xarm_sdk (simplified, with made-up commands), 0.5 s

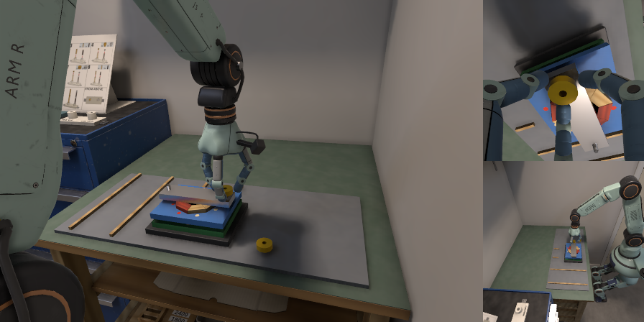R 396 -52 101, 0 1 -100, -59 81 1, 37, tips 0 -26 146, 23 13 146, -23 13 146. Base. Camera -138 -256 417, 87 27 -41, 28 -96 -4
arm.set_servo_cartesian([396.3, -52.2, 101.4, 179.5, 0.2, -144.0])
arm.set_gripper_position(222)
arm.move_thumb(0.0, -26.4, 146.4)
arm.move_index(23.2, 13.0, 146.1)
arm.move_middle(-23.1, 13.2, 146.5)
base.move(0.0, 0.0, 0.0)

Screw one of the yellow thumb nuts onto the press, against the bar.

arm.set_servo_cartesian([395.6, -52.0, 101.3, 179.6, 0.1, -114.2])
arm.set_gripper_position(166)
arm.move_thumb(0.0, -22.4, 146.4)
arm.move_index(18.8, 11.0, 146.2)
arm.move_middle(-18.6, 11.0, 146.3)
base.move(0.1, 0.0, 0.0)
